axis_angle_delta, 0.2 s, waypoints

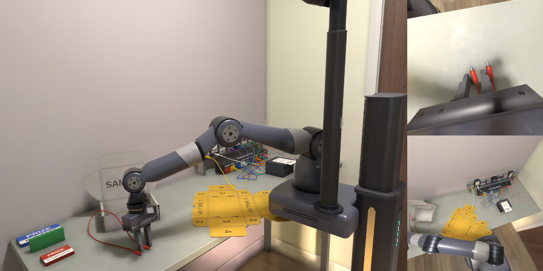R 356 587 13, -11 -1 -99, -15 99 1, 25. Base. Camera -400 1043 549, 70 -69 -20, -71 -70 -4

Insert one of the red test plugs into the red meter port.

position: 0.1 0.0 -0.1; gripper: 0.0
base: 0.0 0.0 0.1
